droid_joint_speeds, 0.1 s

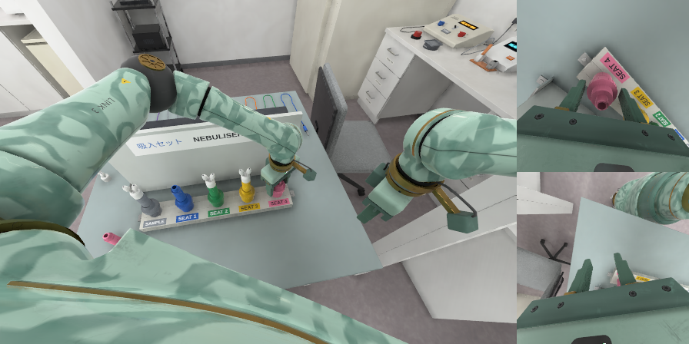R joints 104 39 -108 126 116 -90 52, 353 -142 230, 1 0 -100, -87 50 0, 40. L joints 88 18 -117 91 102 -72 159, 436 77 76, 0 0 -100, -89 46 -1, 61. Torso joints 411. Base. Head 20 55. Camera 111 25 617, 54 20 -82, 34 -94 0

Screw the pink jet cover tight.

[0.00, 0.00, 0.00, 0.00, 0.00, 0.00, 0.00, 0.63, 0.00, 0.00, 0.00, 0.00, 0.00, 0.00, 0.00, 0.45, 0.000, 0.000, 0.000, 0.00, 0.00, 0.00]
